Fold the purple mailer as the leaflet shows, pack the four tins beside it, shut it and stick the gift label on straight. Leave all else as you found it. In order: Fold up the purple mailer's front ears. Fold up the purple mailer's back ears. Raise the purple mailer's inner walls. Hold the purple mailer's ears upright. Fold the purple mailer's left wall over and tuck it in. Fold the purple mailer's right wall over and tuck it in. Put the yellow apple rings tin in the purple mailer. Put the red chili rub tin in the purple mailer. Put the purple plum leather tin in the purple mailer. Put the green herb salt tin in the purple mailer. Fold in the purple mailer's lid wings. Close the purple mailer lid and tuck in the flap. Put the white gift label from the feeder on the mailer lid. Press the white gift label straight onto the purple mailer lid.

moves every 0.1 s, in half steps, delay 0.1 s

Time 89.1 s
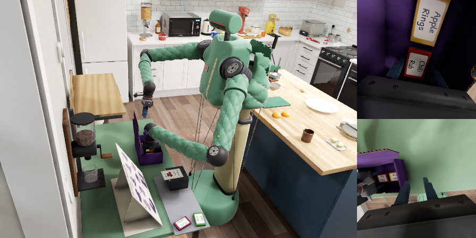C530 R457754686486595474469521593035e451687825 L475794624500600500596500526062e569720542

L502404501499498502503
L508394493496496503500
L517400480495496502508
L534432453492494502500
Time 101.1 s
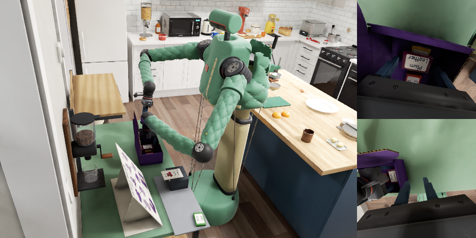C530 R457754686486595474469521593035e451687825 L467786645500600500596500526089e552724552

L518408471497500496500
L534432444494502490495
L550460415494504490500
L554482402497504496500
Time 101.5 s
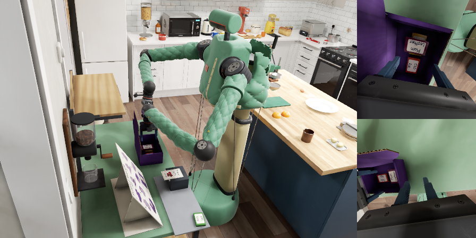C530 R457754686486595474469521593035e451687825 L471770638504600497597497525084e553716547

L557494397
L556494398499502502500e589450443
L556496398500502504500e592446447
L555496400500502504497
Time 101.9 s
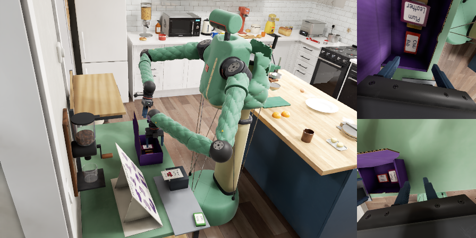C530 R457754686486595474469521593035e451687825 L483768617503600497597498524084e571707534

L556496398500502504500
L554494402500502504500
L555494400500502504500
L557496401
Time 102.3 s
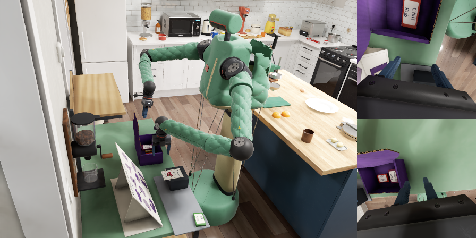C530 R457754686486595474469521593035e451687825 L494768596500600497598501522081e593695525

L555494400497502501500
L555496400
L556496403496502500500
L558496399494502499497
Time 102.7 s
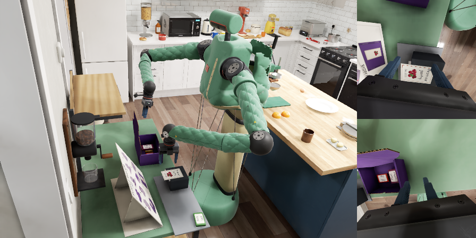C530 R457754686486595474469521593035e451687825 L505768575499600496598502521081e612682520

L559498398493502496500
L558498399493500496500
L556498398491502495500
L558498399492502494497
